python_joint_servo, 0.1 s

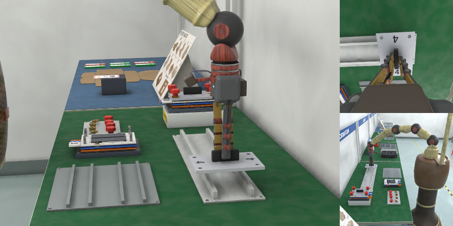R joints 24 60 26 40 0 53 -24, 746 -320 898, 0 0 -100, -1 -100 0, 14. Torso joints 385. Base. Camera 469 -1563 1277, 12 97 -22, 99 -12 -2
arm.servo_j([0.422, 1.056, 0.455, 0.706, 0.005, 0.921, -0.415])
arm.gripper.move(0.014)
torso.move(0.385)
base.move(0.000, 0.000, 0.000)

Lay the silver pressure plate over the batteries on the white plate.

arm.servo_j([0.394, 0.912, 0.541, 0.835, 0.006, 0.856, -0.387])
arm.gripper.move(0.007)
